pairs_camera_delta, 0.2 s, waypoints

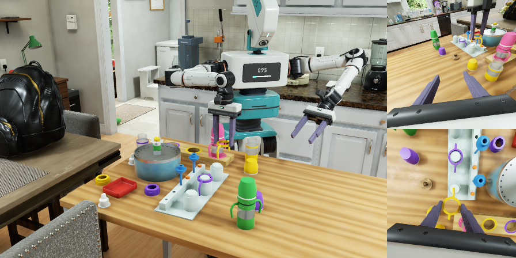R 125 52 1517, 0 95 32, -85 -17 50, 57. L 464 36 1570, -64 69 -35, -66 -25 71, 75. Base. Camera 715, 0 -94 -33

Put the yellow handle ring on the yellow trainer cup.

R: position x=+33 y=-36 z=+32 rotation rx=+0.7 ry=+5.6 rz=+2.3 grip=-8 | L: position x=+0 y=+0 z=+0 | base forward=+0 left=+0 turn_left=+0.0
